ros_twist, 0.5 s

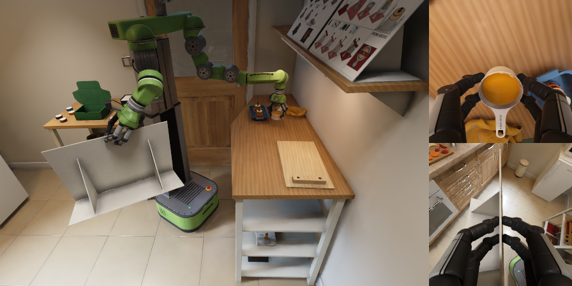R 362 -625 1236, -44 -53 -73, -87 45 20, 0, tips 18 -6 145, 18 8 146, -18 8 146, -18 -5 146. L 572 405 947, 0 0 -100, -100 -6 0, 54, tips 19 35 146, 18 -35 146, -18 -36 146, -18 36 146. Base. Camera 1091 -955 1662, -52 66 -55, 81 59 -5

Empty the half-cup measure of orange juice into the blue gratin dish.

right_twist: {linear: {x: 0.000, y: 0.000, z: 0.000}, angular: {x: 0.00, y: 0.00, z: 0.00}}
right_gripper: {position: 0.000}
right_thumb: {thumb_x: 0.000, thumb_y: 0.000, thumb_z: 0.000}
right_index: {index_x: 0.000, index_y: 0.000, index_z: 0.000}
right_middle: {middle_x: 0.000, middle_y: 0.000, middle_z: 0.000}
right_ring: {ring_x: 0.000, ring_y: 0.000, ring_z: 0.000}
left_twist: {linear: {x: -0.111, y: 0.118, z: 0.042}, angular: {x: 0.01, y: -0.01, z: -0.43}}
left_gripper: {position: 0.039}
left_thumb: {thumb_x: 0.000, thumb_y: 0.000, thumb_z: 0.000}
left_index: {index_x: 0.000, index_y: 0.000, index_z: 0.000}
left_middle: {middle_x: 0.000, middle_y: 0.000, middle_z: 0.000}
left_ring: {ring_x: 0.000, ring_y: 0.000, ring_z: 0.000}
cmd_vel: {linear: {x: 0.000, y: 0.000}, angular: {z: 0.000}}
